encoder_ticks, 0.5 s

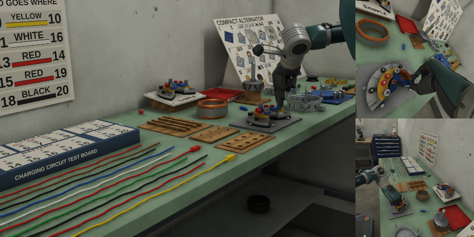R joints 30 69 -49 119 29 -86 95, 464 -342 58, 0 1 -100, 67 -74 0, 1, tips 14 36 125, 16 59 125, 7 45 63, -10 42 56, -22 42 51. Torso joints 765. Base. Camera -178 815 368, 66 -71 -27, -74 -67 -4
2391,2834,1486,3398,2375,1071,3124,1,14,36,125,16,59,125,7,45,63,-10,42,56,-22,42,51,765,0,0,2048

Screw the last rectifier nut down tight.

2409,2789,1487,3378,2370,973,3195,1,14,35,125,16,60,125,7,45,63,-9,43,56,-21,41,51,765,0,0,2048
